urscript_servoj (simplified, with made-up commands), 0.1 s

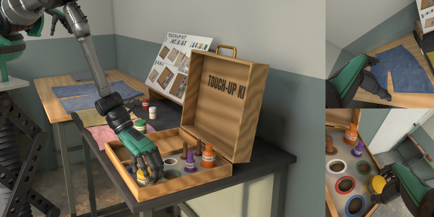R joints 10 110 -86 103 13 -32 156, 111 -676 53, 1 -1 -100, 12 -99 1, 66, tips 15 6 125, 21 88 126, 4 87 125, -12 88 122, -28 89 109. L joints 67 71 -48 116 -112 82 -141, 479 287 383, 0 0 -100, -100 1 0, 96, tips 15 12 123, 21 -106 124, 4 -106 125, -13 -107 122, -28 -104 102. Torso joints 385. Base. Camera -451 -1261 509, 70 64 -31, 66 -75 -3
right: servoj([0.1775, 1.9143, -1.4949, 1.8004, 0.2302, -0.5509, 2.7306])
right: rq_move(78)
right: set_thumb([0.015, 0.006, 0.125])
right: set_index([0.021, 0.088, 0.126])
right: set_middle([0.004, 0.087, 0.125])
right: set_ring([-0.012, 0.088, 0.122])
right: set_little([-0.028, 0.089, 0.109])
left: servoj([1.1756, 1.2362, -0.8396, 2.0268, -1.9618, 1.4364, -2.4541])
left: rq_move(0)
left: set_thumb([0.015, 0.012, 0.123])
left: set_index([0.021, -0.106, 0.124])
left: set_middle([0.004, -0.106, 0.125])
left: set_ring([-0.013, -0.107, 0.122])
left: set_little([-0.028, -0.104, 0.102])
set_torso([0.385])
set_base([0.000, 0.000, 0.0000])

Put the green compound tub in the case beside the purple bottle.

right: servoj([0.1762, 1.9449, -1.4885, 1.8254, 0.2429, -0.5469, 2.7204])
right: rq_move(77)
right: set_thumb([0.015, 0.005, 0.125])
right: set_index([0.021, 0.089, 0.126])
right: set_middle([0.004, 0.088, 0.125])
left: servoj([1.1751, 1.2373, -0.8394, 2.0268, -1.9612, 1.4353, -2.4547])
set_base([0.000, 0.000, 0.0001])
